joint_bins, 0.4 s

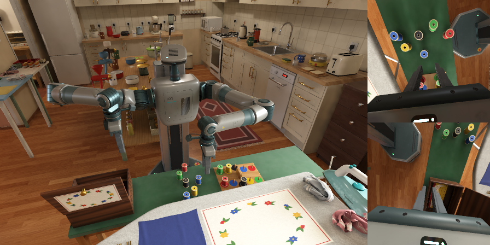R joints 142 63 -121 119 -63 94 -40, 455 -368 1035, 0 1 -100, 100 1 0, 20. L joints 95 19 -88 102 96 -93 -14, 559 18 889, 0 1 -100, -99 13 0, 43. Torso joints 574. Base. Camera 1237 -274 1633, -81 22 -54, 28 96 -3

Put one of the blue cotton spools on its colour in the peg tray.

128 128 128 128 128 128 128 39 125 116 127 118 124 130 129 85 128 128 128 128
